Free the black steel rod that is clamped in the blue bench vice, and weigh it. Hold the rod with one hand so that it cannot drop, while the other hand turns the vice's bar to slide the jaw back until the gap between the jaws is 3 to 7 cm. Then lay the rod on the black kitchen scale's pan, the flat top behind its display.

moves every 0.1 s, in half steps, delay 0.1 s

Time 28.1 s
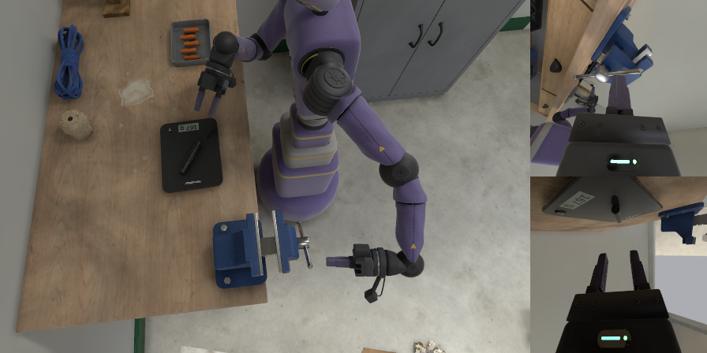C569 R456696371465549420592500460032e494711443 L535706274401515503486417447000e574673322

hold
hold
hold
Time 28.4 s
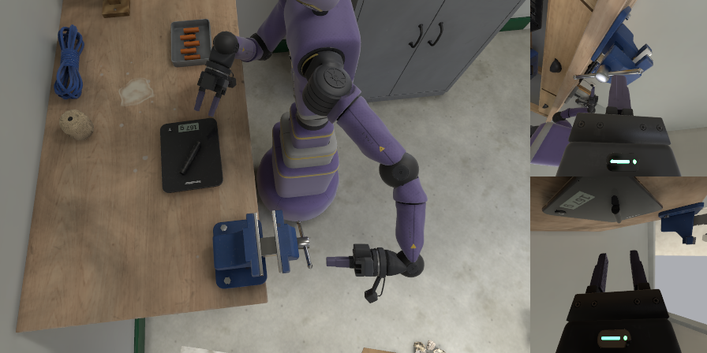C569 R456696371465549420592500460032e494711443 L535706274401515503486417447000e574673322

done
